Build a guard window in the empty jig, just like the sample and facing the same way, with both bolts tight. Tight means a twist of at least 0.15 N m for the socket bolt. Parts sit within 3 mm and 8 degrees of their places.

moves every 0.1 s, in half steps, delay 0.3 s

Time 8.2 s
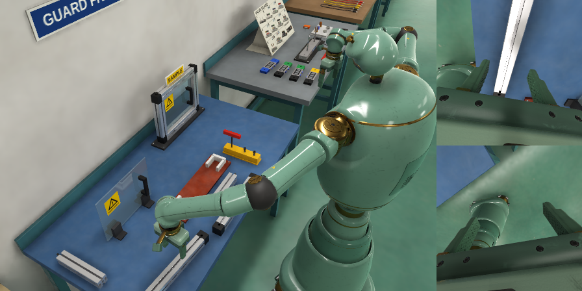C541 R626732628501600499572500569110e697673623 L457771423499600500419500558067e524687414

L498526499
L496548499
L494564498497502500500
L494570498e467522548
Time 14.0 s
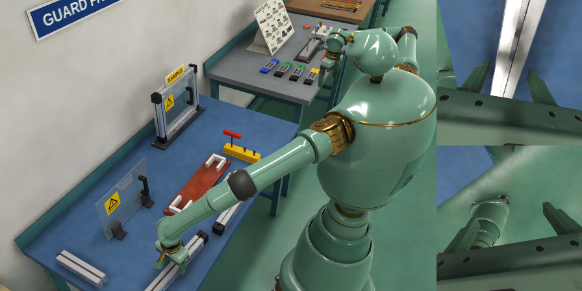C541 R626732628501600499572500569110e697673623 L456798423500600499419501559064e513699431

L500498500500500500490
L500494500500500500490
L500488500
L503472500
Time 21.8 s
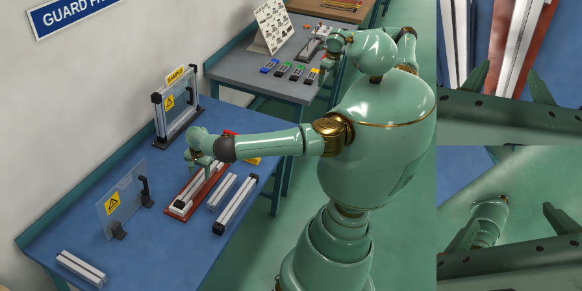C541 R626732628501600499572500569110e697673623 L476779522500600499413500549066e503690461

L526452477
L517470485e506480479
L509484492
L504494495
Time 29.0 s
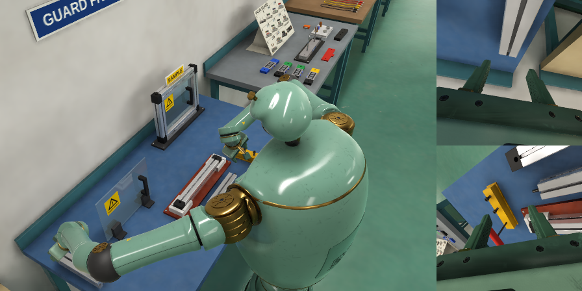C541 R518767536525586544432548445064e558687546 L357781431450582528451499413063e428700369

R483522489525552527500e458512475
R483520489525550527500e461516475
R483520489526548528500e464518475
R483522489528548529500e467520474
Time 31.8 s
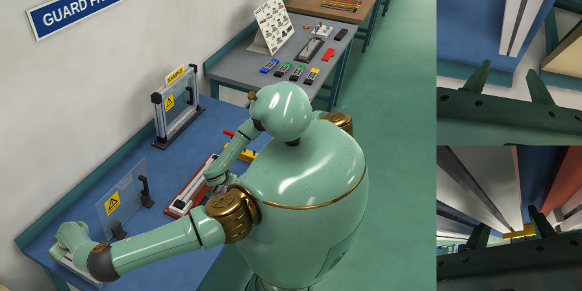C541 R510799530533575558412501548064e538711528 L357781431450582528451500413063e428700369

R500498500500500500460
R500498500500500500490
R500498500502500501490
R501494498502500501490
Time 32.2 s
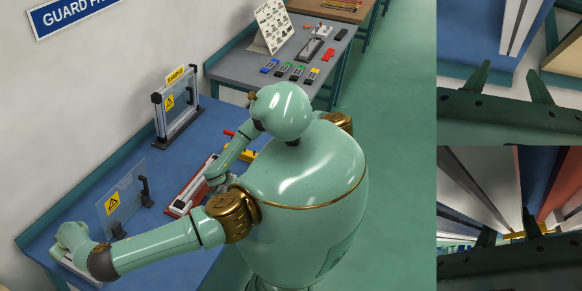C541 R510799530532575558412501548040e538711528 L357782431450582528451500413063e428700369

R503488500
R500474500
R500458500
R500446497
R500442497
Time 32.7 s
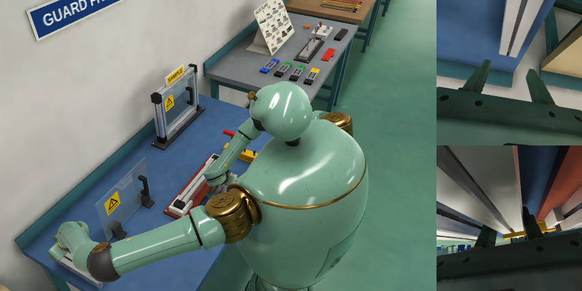C541 R510798530532574559412500548040e538709529 L357782431450582528451500413063e428700369

R501454498
R501470498
R500484500
hold
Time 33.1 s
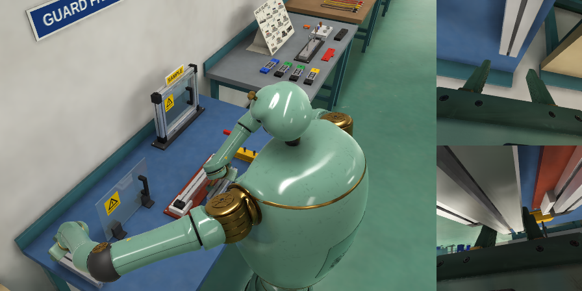C541 R510787530532575559412500548040e538700532 L357781431450582528451500413063e428700369

R501498498497500500500
hold
hold
R498496503495494496500 L500506500
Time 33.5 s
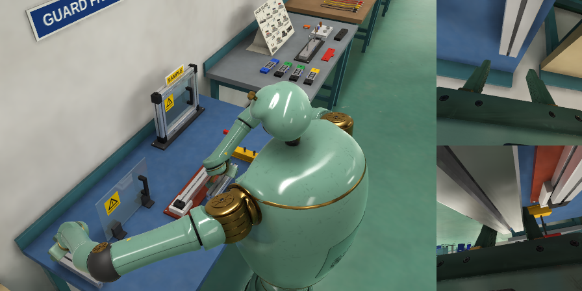C541 R510784530532574558412500548040e538699532 L357782431450582528451500413063e428700369

R494494508493484489500 L499514502
R491492515489474479500 L499528504
R487490520485464471500 L499538507
R486490522481456465500 L499548504
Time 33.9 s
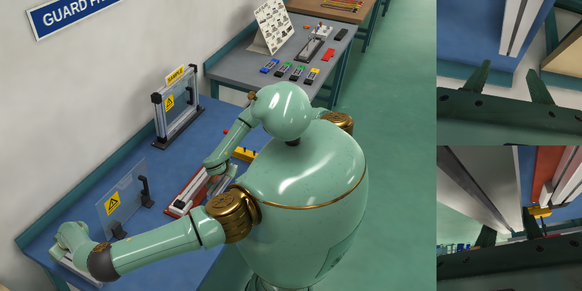C541 R509784531532575558411504545040e538698532 L357783431450582527451499413063e428701370

R486488525481454462500 L499550502502500501500e499526530
R486488525481456462500 L500544500
R487490523480454461500 L500534500
R488490521481454460500 L501524498
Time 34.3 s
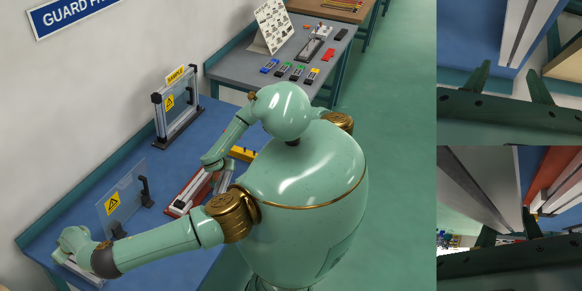C541 R507783536533574559406530515040e536694531 L357792432451582528451500413063e428706376

R488490519481454460500 L500512500
R488488519480454461500 L498504499
R490490520481454460500 L501500498500500500460
R488490519481454460500 L503498500500500500460
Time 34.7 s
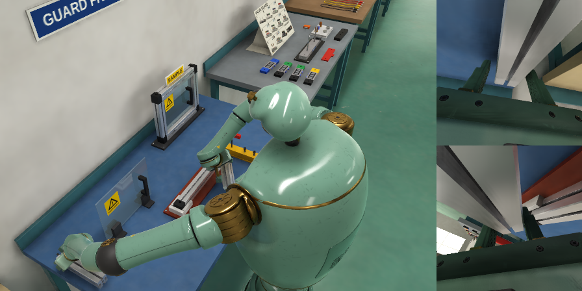C541 R504781541534572560421557477040e533691529 L357799432450582528451500413063e429710379

R489490517481454460500e491500493 L500498500500500500460
R492490517480456457500e498502496 L500498500500500500490
R491492518480456457500e500506497 L503498500500500500490
R489492517481454460500e498506499 L503494500500500500490
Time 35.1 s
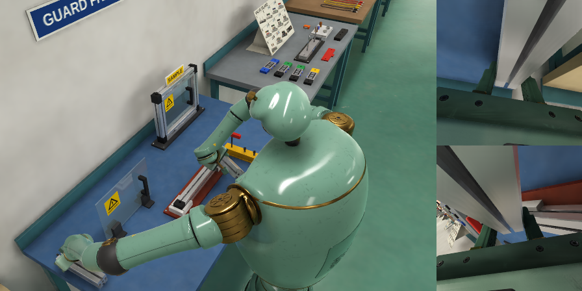C541 R501779546534571562455570444040e531689527 L357800432450582528451500413040e429710380

R491490515481454460500e494504498 L501488498
R492490517480454457500e497504498 L500472500
R493492515480456457500e494506495 L503456500
R493492515479456458500e495502496 L504446498
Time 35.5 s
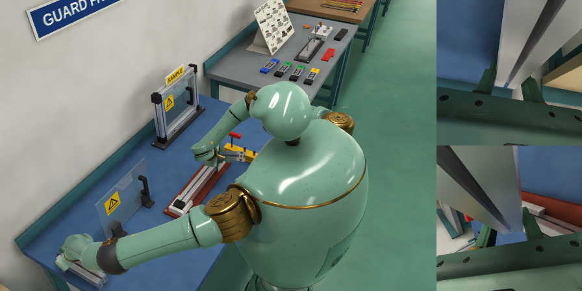C541 R499778550535569563501567426040e531690527 L357799432450582528451500413040e429709379

R492490514479456458500e495502496 L505442497
R491490515482456458500e495504494 L504450498
R492492514482456458500e495510496 L503468500
R492494514482458458500e497508495 L502484501
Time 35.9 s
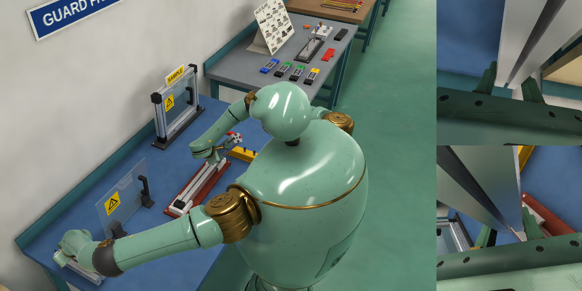C541 R497777554535568564546546425040e530690526 L357790432450582528451500413040e428703373

R492494514482460461500
R494492511486468469500 L503496500500500497500
R497492508490476477500e502506501 L504496498
R498494503494488488500
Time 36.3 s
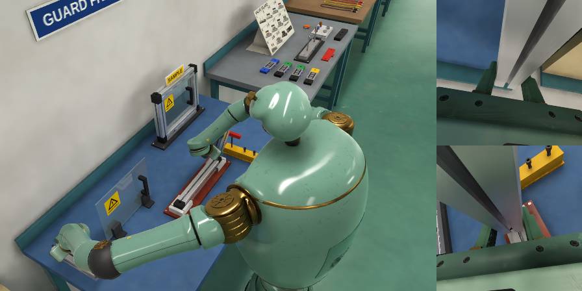C541 R495776557536567565579515441040e529692525 L357785432450582528451500413040e428701372

hold
hold
hold
hold
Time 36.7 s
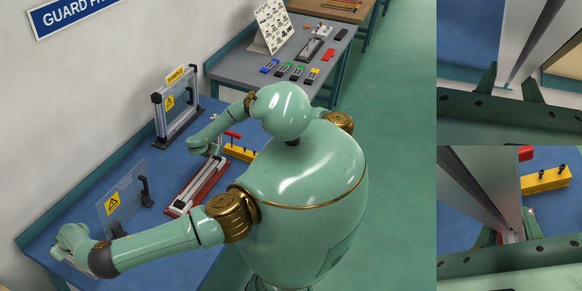C541 R493776559536566566588499453040e530693525 L357785432450582528451500413040e428701372

hold
R504496498
hold
hold
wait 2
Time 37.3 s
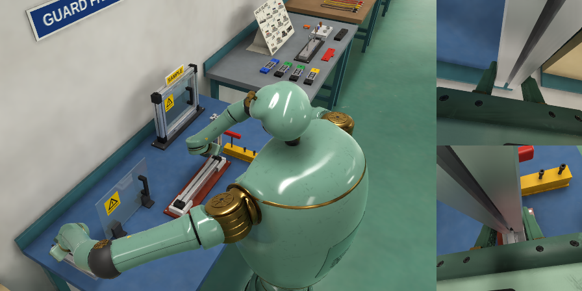C541 R494776559536566566588500452040e530692525 L357785432450582528451500413040e428701372

R500498497
R500504497499500502500
R501508498
R501514498
R501518498
R501522498
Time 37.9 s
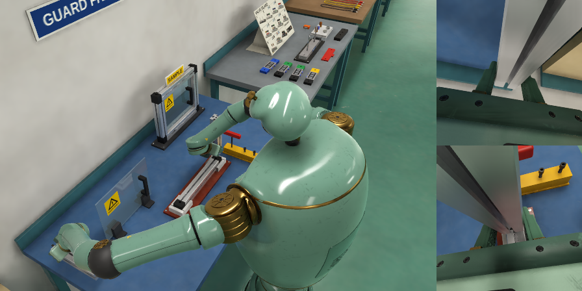C541 R494777559536567565588500452040e530694525 L357785432450582528451500413040e428701372

R501526498
R500520500500498500500
R501514498
R501504498500500500500
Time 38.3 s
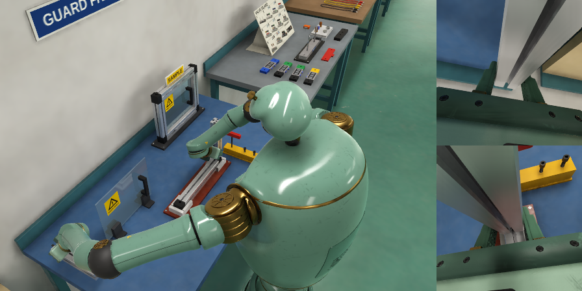C541 R494783559536567565588500452040e529699523 L357785432450582528451500413040e428701372

hold
hold
R501502498500500500524 L518494499505496494500
L537492498510492487500
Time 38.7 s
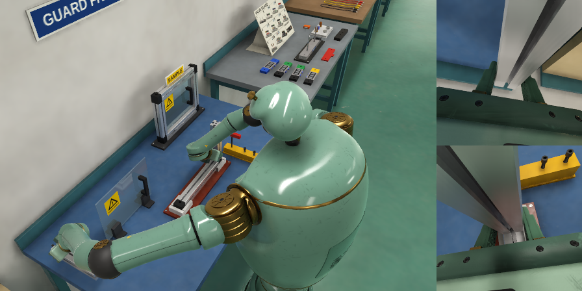C541 R493785559536567565588499453040e529700522 L357785432450582528451500413040e428701372

L561488500518486481500
R501496498 L585484505527480473500
R498490493 L602480516533478465500
R494482485 L604478526532476462500
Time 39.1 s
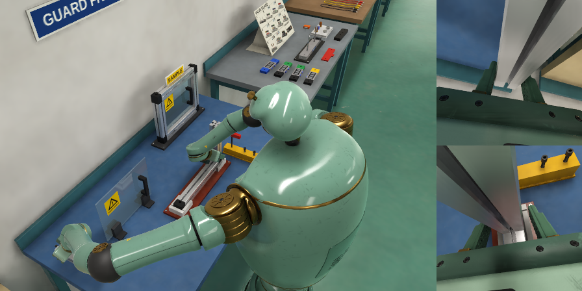C541 R493785559536567565588499453064e529701522 L364784432455584532457511410040e429699367

R487472472 L603478537530474458500
R482462461 L601480546530474455500
R484456452496500502500 L599478555528474451500
R493460447492500504503 L596478559525474451500
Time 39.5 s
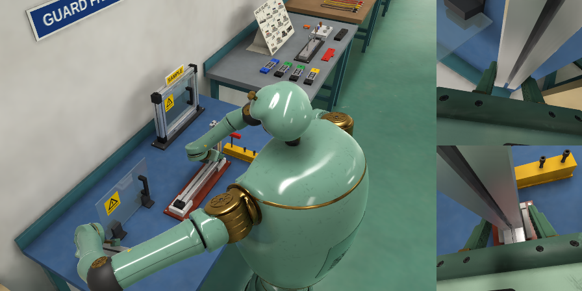C541 R492781555536567565588499453064e528698521 L386780437471585545483541411040e432696357

R511472437484500508500 L594478565523474452500
R529484427475502513500 L591480569520474452500
R544492418468502518500 L590482573518476451500e490512525
R555498413464502520503e567488567 L586486572517478450500
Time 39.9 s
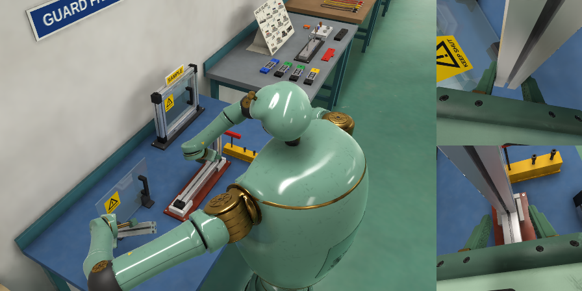C541 R490773543533572561588499453064e527688523 L406776449490582556519557420040e433697356

R557500410460502522503 L583486575512478449500
R557500410458502521500 L582488577509480449500
R557500410460502519500 L581492576509480449500
R556498412461502520500 L579494577508480448500
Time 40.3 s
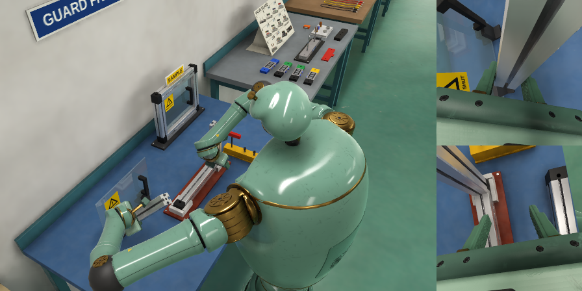C541 R500772524520590540588501453067e541684536 L425773465509576565554551433040e431701363

R549498421465502519500 L578500576504484450500
R542498434469500514500 L576502575503484451500
R530500452477500510500 L568506569502486456500
R517500472488502506500 L558506556501490463500
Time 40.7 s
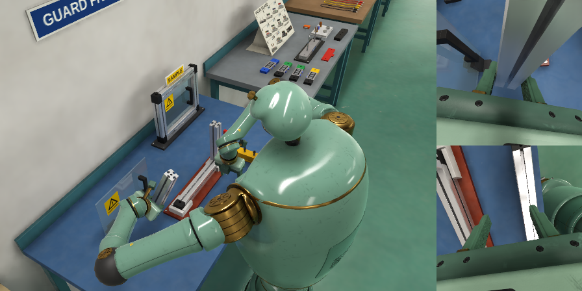C541 R512771505506599513588501452067e556689545 L442773481527566570579526444040e430710374

R510500487 L542504538500494474500
R504500495497500500500 L524502521501496486500
L511500509502498494500
hold
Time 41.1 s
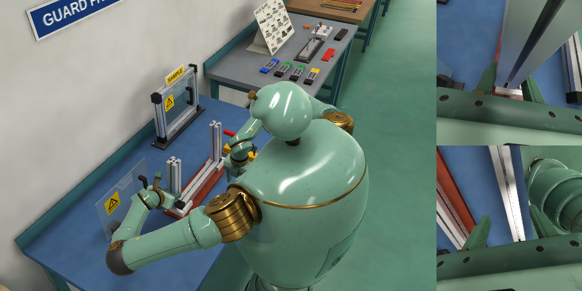C541 R516771498501600503587501451067e561692547 L455774493538558572587502452040e433718385

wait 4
R500500500
hold
R501500498
R501500498
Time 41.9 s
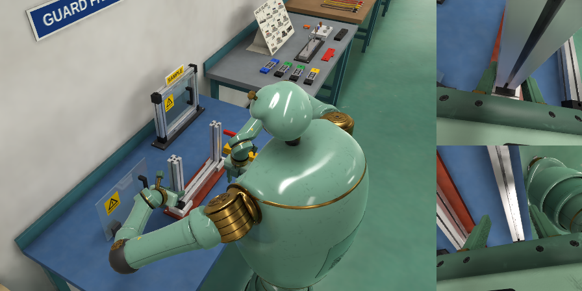C541 R516772498501600502587500451067e562693547 L456775495539556573588500452040e433719386

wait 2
L504498498
hold
L505500497501500498500
L506502495501502498500
L506504495
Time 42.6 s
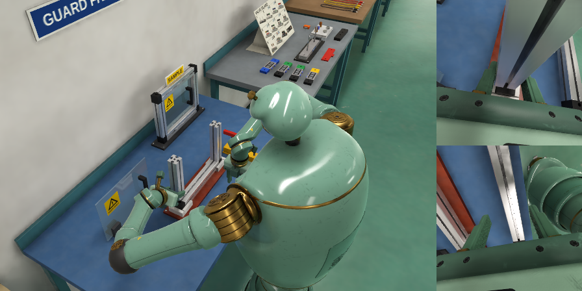C541 R516772498501600502587500451067e562693547 L456775495539556573588500452040e433720386

L505508497
L501514498
L500518500
L501522498
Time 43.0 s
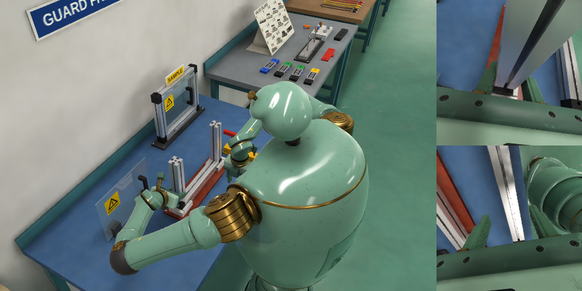C541 R516772498501600502587500451067e562693547 L458777494540556573587500452040e434721385

L501534498500500500500
L500538500
L499514502
hold
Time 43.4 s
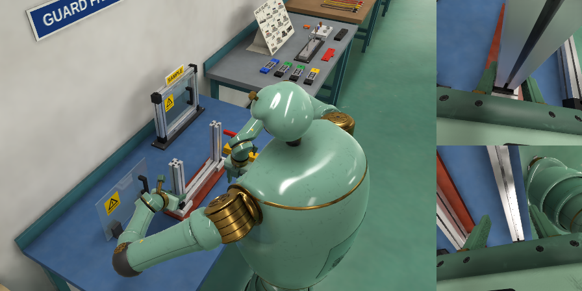C541 R516772498500600502587500451067e562693547 L458782493541555573587500451040e436724386

hold
hold
L502502501500500500524
hold
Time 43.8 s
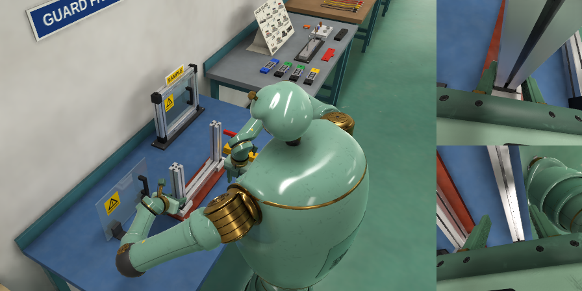C541 R516772498500600502587500451067e562693547 L458784494540556573587500451040e436725386

hold
hold
L500498497
L496492489
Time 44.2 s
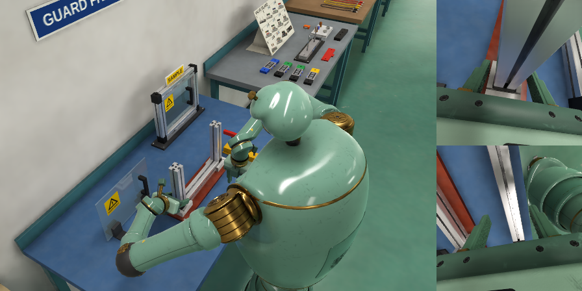C541 R516772498501600502587500451067e562693547 L458784494541556572587499451064e436725387

L491484483
L483474469
L478464457
L471456452496500502500
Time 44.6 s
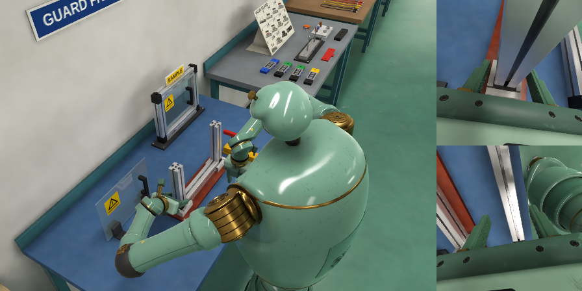C541 R516772498501600502587500451067e562693547 L456783492540556573587500452064e436724384

L463450456491500505469
L456442468480500510500
L448434482471500515500
L442426493462500519500
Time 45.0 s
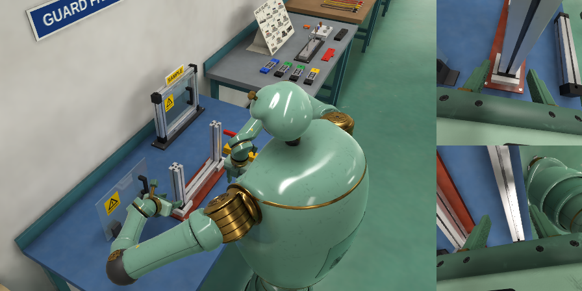C541 R516772498501600502587500451067e562693547 L450773482539559571588500452049e432715375

L437424499458500521500
L434424504457500522500
L429424506456500524500e481422574
L423432508453500524500e487418591
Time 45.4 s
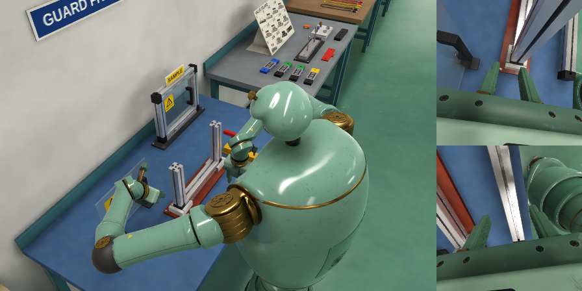C541 R516772498501600502587500451067e562693547 L437758480529580553588500452033e426700379

L419442510452500526500
L420462511456500524500
L429478510460500522500
L448492508472500516500
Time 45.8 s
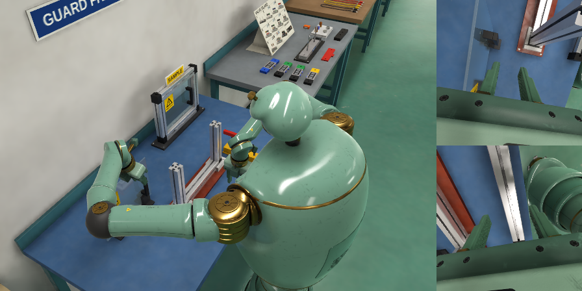C541 R516772498501600502587500451067e562693547 L420744482512596523588500452033e424684397

L469500507484500510500
L486504502492500507500
hold
hold
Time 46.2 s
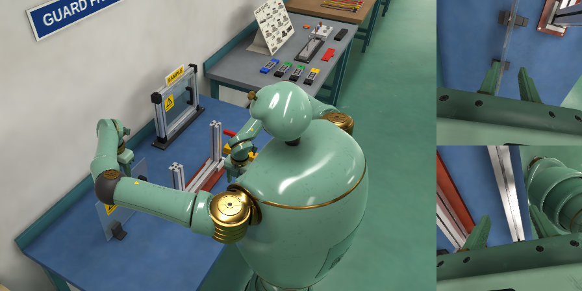C541 R516772498501600502587500451067e562693547 L408742484501600502588500452033e427678412

hold
L500500500
L499504502
L498514503499500502500
L498522503
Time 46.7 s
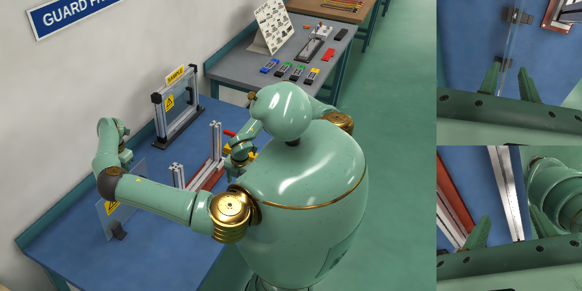C541 R516772498501600502587500451067e562693547 L407742484499600501588501452033e427678413

L499534502499500502500
L499542502500500503500
L498542499
L498536499
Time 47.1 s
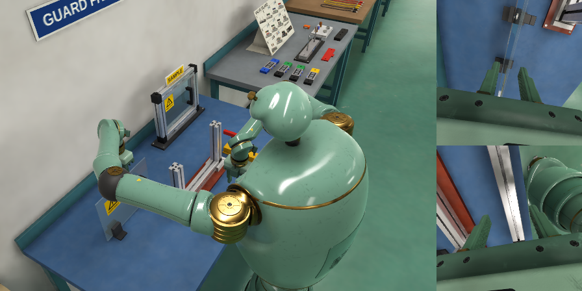C541 R516772498501600502587500451067e562693547 L407746485499600501588501452033e428680415

L501526498
L502514501
hold
L501500498
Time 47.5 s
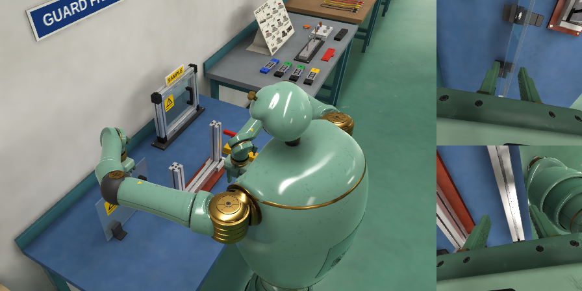C541 R516772498501600502587500451067e562693547 L407755485498600501588502452033e428685416

L501498498500500500467
hold
hold
hold
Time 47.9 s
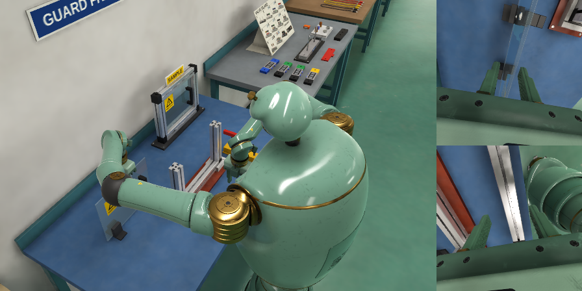C541 R516772498501600502587500451067e562693547 L407757485498600501588502452033e428685416

hold
L500494500
L500484500
L501464498
L501446498
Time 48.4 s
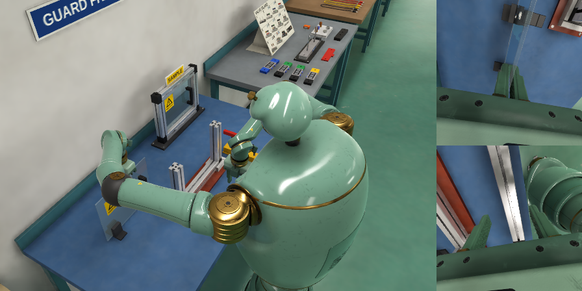C541 R516772498501600502587500451067e562693547 L407756485498600501587502452005e428685416

L501430498
L502428501
L502444501
L503462500
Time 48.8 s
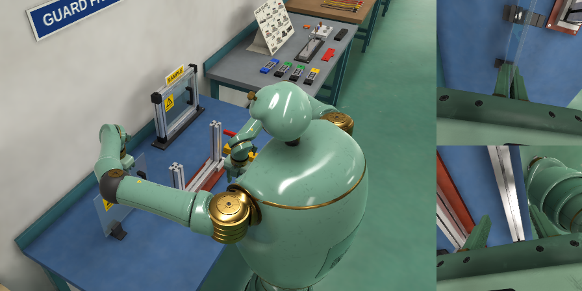C541 R516772498501600502587500451067e562693547 L407746484498600500588502452005e428680415

L501480498
hold
hold
hold
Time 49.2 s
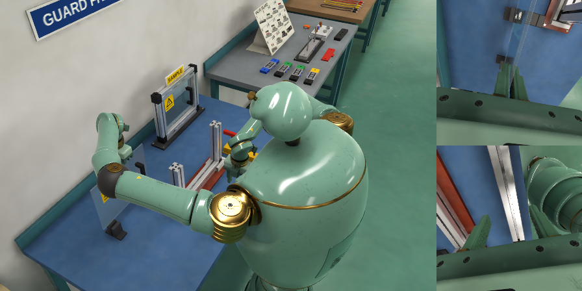C541 R516772498501600502587500451067e562693547 L407738485498600501588502452005e428675414

R501512498 L514488508
R501528498 L528478517
R498548499498500499500 L543464529
R498564499496502499500 L559452538
R498574499 L570442547
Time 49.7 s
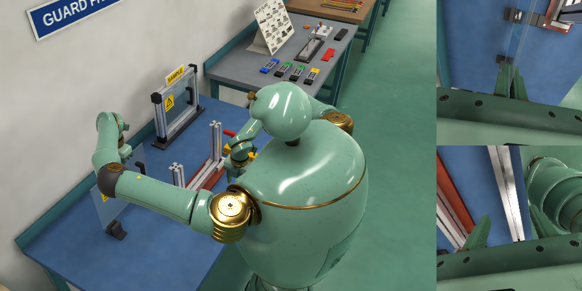C541 R516774498501600502587500451067e561695547 L408737486498600501588502452005e428674415

R501574498497500500500 L573436549
R501564498 L573434549
R498550499 L570434550
R501532498 L569432549
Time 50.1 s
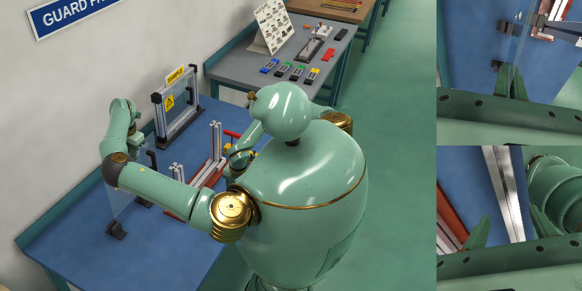C541 R515788498502600499587498451067e561705544 L421726495498600500588502452005e433667423

R503516500 L569430549
R501506498 L570432550
R500500500502500501460 L570432550
R500498500500500500460 L570434547
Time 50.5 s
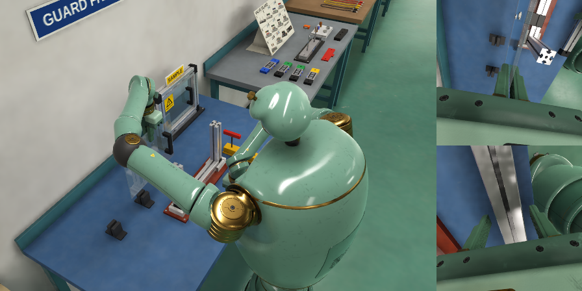C541 R515798498502600499587498451067e561710542 L437712506498600500588502452005e441659434

R500498500500500500460 L574436548501500498500
L578446546
L581456546
R501494498 L577474537
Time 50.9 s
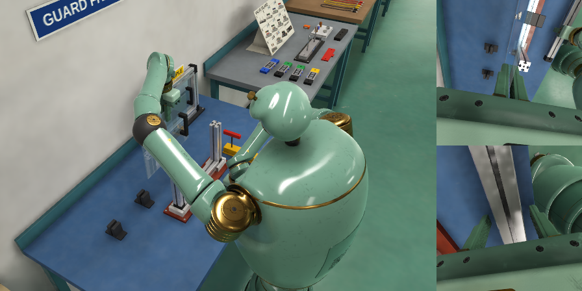C541 R515799498502600499587498451067e560710542 L453698516498600500588502452005e456652445

R501488498500500500460 L567490527
R498472499500500500490 L545500514
R498456499500500500490 L526504505
R500446497500500500490 L513502500
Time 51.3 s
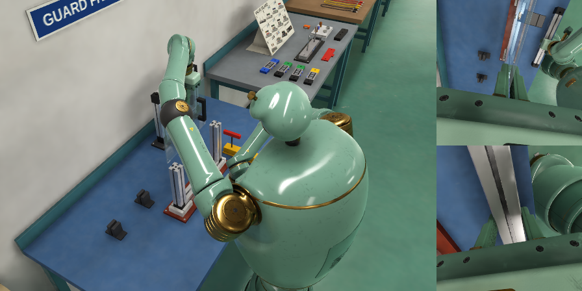C541 R516798498502600499587498451040e560710542 L470691525499600500588501452005e471651454

R501438498
R501448498
R500466497
R501484498
